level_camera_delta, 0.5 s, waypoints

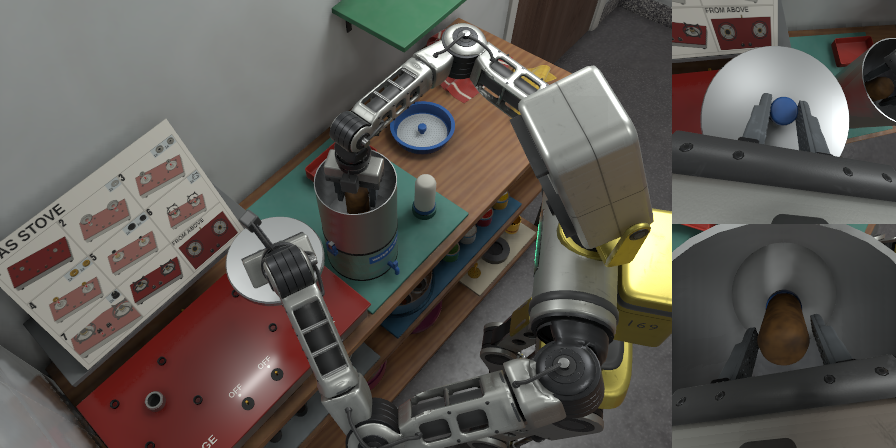R -50 1045 738, 0 100 0, 96 0 -28, 59. L -198 917 540, -29 74 60, 90 0 43, 29. Base. Camera 1276, -8 84 54, 100 9 0

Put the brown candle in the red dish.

R500500500499524499460 L500500500500500500490 B500500500
